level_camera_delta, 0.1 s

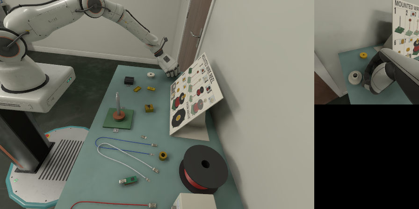R 189 562 988, 33 89 30, 68 -1 -73, 0, tips 24 55 155, 26 74 158, 9 62 105, -14 57 94, -30 56 85. Base. Camera 574, 8 66 75, 99 -11 0

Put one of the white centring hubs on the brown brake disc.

R500498500t500499500i500505499m500500500r500500499l501500499 B500500500
